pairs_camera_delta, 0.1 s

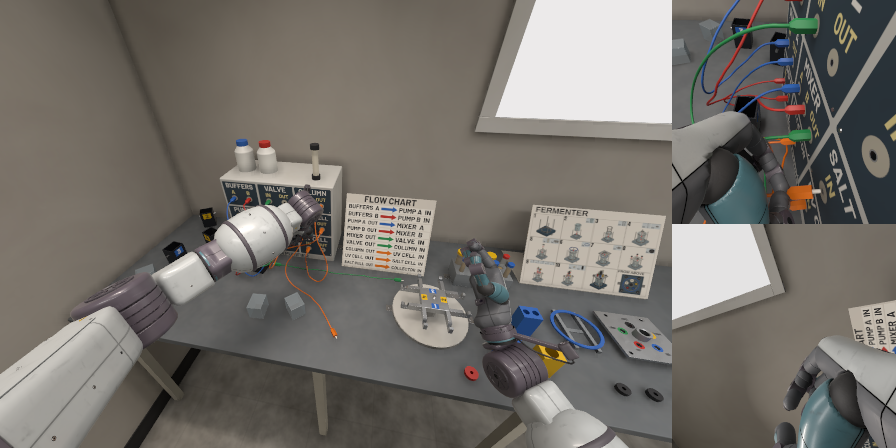R 284 52 520, -57 -78 -26, 31 -50 81, 6, tips 24 39 133, 26 78 135, 8 54 93. L -123 58 946, 35 39 85, 92 -29 -25, 0, tips 24 -48 133, 28 -64 136, 9 -54 88. Base. Camera 1536, 0 -82 -58

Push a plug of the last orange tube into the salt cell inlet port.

R: position x=+0 y=+0 z=+0 grip=+1 thumb thumb_x=+0 thumb_y=+0 thumb_z=+0 index index_x=+1 index_y=+1 index_z=+0 middle middle_x=+0 middle_y=+0 middle_z=+0 | L: position x=+1 y=-3 z=+2 rotation rx=+0.1 ry=+0.0 rz=+0.0 grip=+1 thumb thumb_x=+1 thumb_y=-4 thumb_z=-1 index index_x=+1 index_y=+5 index_z=-3 middle middle_x=+0 middle_y=+0 middle_z=+0
